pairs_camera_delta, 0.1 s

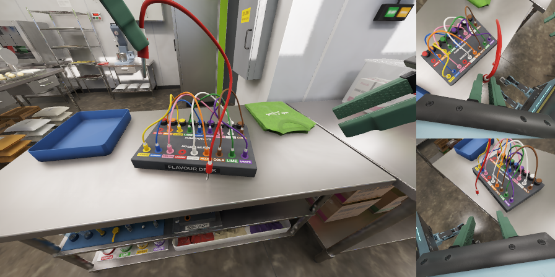R 203 -30 200, -61 37 70, 47 -53 70, 46. L -102 -143 198, 38 59 71, 48 54 -70, 14. Base. Head 0 37. Camera 1282, 0 -80 -60

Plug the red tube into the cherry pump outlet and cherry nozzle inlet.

R: position x=-25 y=+21 z=+23 rotation rx=-2.0 ry=+0.0 rz=+0.0 | L: position x=+0 y=+0 z=+0 rotation rx=+0.0 ry=+0.0 rz=-0.1 grip=-13 | head pan=-0.2 tilt=+0.0
